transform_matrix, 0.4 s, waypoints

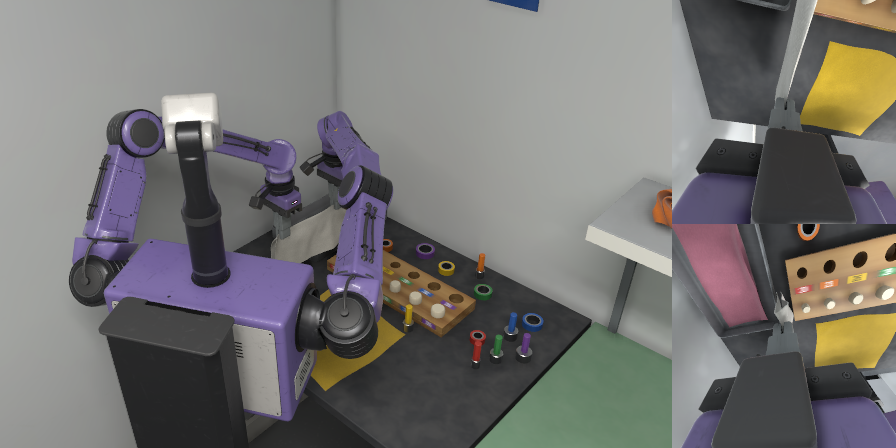R 637 -61 173, -1 0 -100, -48 -88 1, 2. L 479 30 173, 0 1 -100, -48 -88 -1, 2. Base. Camera -810 -491 1159, 79 24 -57, 28 -96 -2
right matrix: 0.875 -0.484 -0.009 0.637 -0.484 -0.875 -0.001 -0.061 -0.008 0.005 -1.000 0.173; gripper: 0.002
left matrix: 0.876 -0.483 -0.001 0.479 -0.483 -0.876 0.008 0.030 -0.005 -0.006 -1.000 0.173; gripper: 0.002
base: 0.000 0.000 0.000

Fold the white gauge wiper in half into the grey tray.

right matrix: 0.875 -0.484 -0.008 0.639 -0.484 -0.875 -0.003 -0.063 -0.006 0.006 -1.000 0.173; gripper: 0.000
left matrix: 0.875 -0.483 -0.001 0.481 -0.483 -0.875 0.006 0.028 -0.004 -0.005 -1.000 0.175; gripper: 0.000
